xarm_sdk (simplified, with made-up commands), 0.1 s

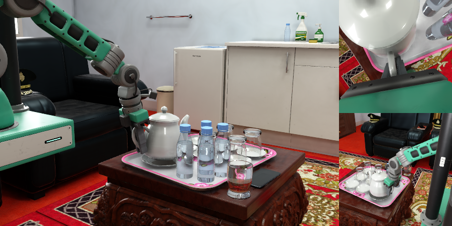R 186 459 67, 7 21 -98, 95 -31 0, 12. Camera 952 -450 455, -57 79 -22, 81 58 0
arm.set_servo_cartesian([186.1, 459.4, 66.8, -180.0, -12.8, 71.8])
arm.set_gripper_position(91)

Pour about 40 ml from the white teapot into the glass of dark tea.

arm.set_servo_cartesian([188.8, 459.7, 115.7, -179.9, -15.9, 71.3])
arm.set_gripper_position(0)
